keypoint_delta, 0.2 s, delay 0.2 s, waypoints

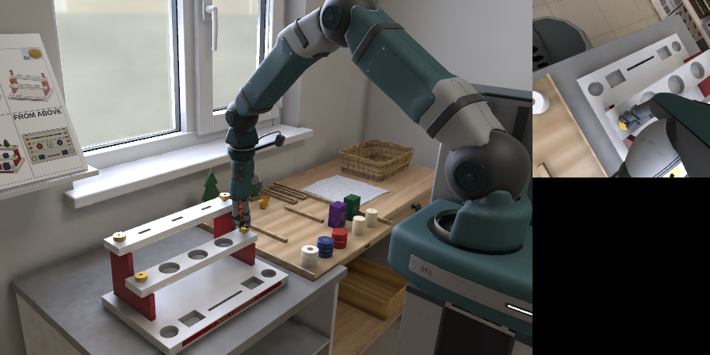R -20 474 1078, 25 80 55, -33 60 -73, 96, tips 15 -12 123, 24 103 125, 7 102 125. Base. Camera 1439, 1 35 94, 100 -3 0

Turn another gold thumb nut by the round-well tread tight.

R484507523637501327530500463t500500500i500505498m499507500 B501500500
